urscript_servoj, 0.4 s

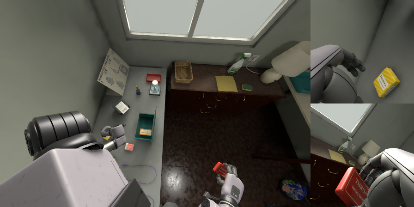R joints -25 12 134 16 -45 -4, 409 -266 358, 43 9 -90, 88 19 44, 50, tips 15 14 124, 23 78 125, 5 78 125, -12 43 56, -28 40 51. L joints -44 3 99 -26 -93 113, -26 376 120, -40 -11 -91, 37 -93 -5, 75, tips 15 -2 124, 25 -92 126, 5 -92 125, -11 -40 66, -27 -38 59. Torso joints 742. Base. Camera 198 46 1011, 26 31 -91, 77 -64 0
servoj([-0.4332, 0.2160, 2.3302, 0.2722, -0.7869, -0.0699]) # right
rq_move(123) # right
set_thumb([0.015, 0.014, 0.124]) # right
set_index([0.023, 0.078, 0.125]) # right
set_middle([0.005, 0.078, 0.125]) # right
set_ring([-0.012, 0.043, 0.056]) # right
set_little([-0.028, 0.040, 0.051]) # right
servoj([-0.7680, 0.0487, 1.7313, -0.4465, -1.6162, 1.9691]) # left
rq_move(55) # left
set_thumb([0.015, -0.002, 0.124]) # left
set_index([0.025, -0.092, 0.126]) # left
set_middle([0.005, -0.092, 0.125]) # left
set_ring([-0.011, -0.040, 0.066]) # left
set_little([-0.027, -0.038, 0.059]) # left
set_torso([0.742])
set_base([0.000, 0.000, 0.0000])

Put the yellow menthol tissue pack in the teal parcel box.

servoj([-0.4332, 0.2138, 2.3310, 0.2721, -0.7880, -0.0716]) # right
rq_move(163) # right
set_thumb([0.017, 0.037, 0.120]) # right
set_index([0.023, 0.067, 0.124]) # right
set_middle([0.004, 0.067, 0.123]) # right
set_little([-0.027, 0.040, 0.051]) # right
servoj([-0.7521, 0.0865, 1.6354, -0.4093, -1.5455, 2.0025]) # left
set_index([0.024, -0.092, 0.126]) # left
set_middle([0.005, -0.091, 0.125]) # left
